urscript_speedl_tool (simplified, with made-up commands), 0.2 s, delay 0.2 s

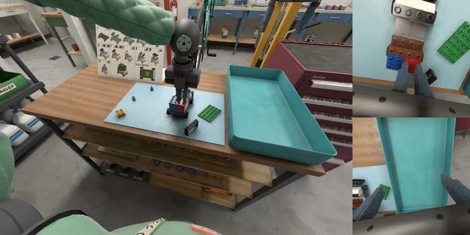R 376 119 555, 0 100 0, 99 0 -11, 110. L 21 317 402, 0 100 0, 95 0 -30, 13. Camera 416, 0 72 69, 100 0 0

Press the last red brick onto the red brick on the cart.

right: speedl(in_tool([0.003, 0.001, 0.002, 0.00, 0.00, 0.00]), a=5)
right: rq_move(0)
left: speedl(in_tool([0.001, 0.000, -0.022, 0.00, 0.00, 0.00]), a=5)
left: rq_move(226)
